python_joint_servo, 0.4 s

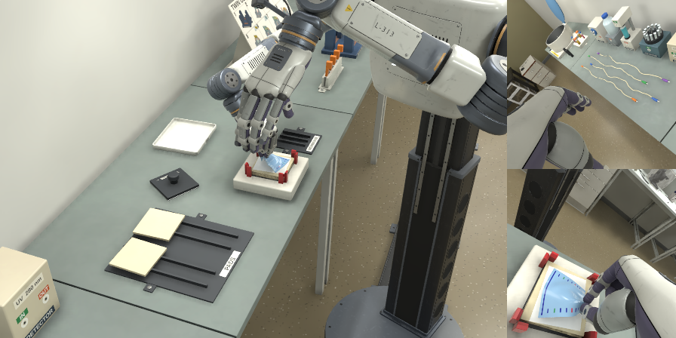R joints -39 47 24 116 90 -90 -98, 224 -365 99, -1 3 -100, -19 98 3, 0, tips 16 39 123, 17 53 124, 6 45 62, -10 43 56, -22 41 51. L joints 99 10 -69 78 60 -98 60, 625 -14 517, 0 0 -100, -100 0 0, 96, tips 15 12 123, 21 -106 124, 4 -106 125, -13 -107 122, -28 -104 102. Torso joints 857. Base. Camera 1282 550 1051, -60 -54 -58, -66 75 -2
right.servo_j([-0.686, 0.825, 0.410, 2.022, 1.565, -1.571, -1.714])
right.gripper.move(0.000)
right.move_thumb(0.016, 0.039, 0.123)
right.move_index(0.017, 0.053, 0.124)
right.move_middle(0.006, 0.045, 0.062)
right.move_ring(-0.010, 0.043, 0.056)
right.move_little(-0.022, 0.041, 0.051)
left.servo_j([1.735, 0.181, -1.201, 1.355, 1.045, -1.711, 1.048])
left.gripper.move(0.096)
left.move_thumb(0.015, 0.012, 0.123)
left.move_index(0.021, -0.106, 0.124)
left.move_middle(0.004, -0.106, 0.125)
left.move_ring(-0.013, -0.107, 0.122)
left.move_little(-0.028, -0.104, 0.102)
torso.move(0.857)
base.move(0.000, 0.000, 0.000)

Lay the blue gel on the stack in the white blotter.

right.servo_j([-0.565, 0.849, 0.326, 1.791, 1.783, -1.706, -1.897])
right.move_thumb(0.017, 0.049, 0.120)
right.move_index(0.019, 0.043, 0.120)
right.move_middle(0.006, 0.045, 0.063)
right.move_ring(-0.010, 0.042, 0.056)
right.move_little(-0.021, 0.041, 0.052)
left.servo_j([1.735, 0.183, -1.200, 1.359, 1.045, -1.712, 1.049])
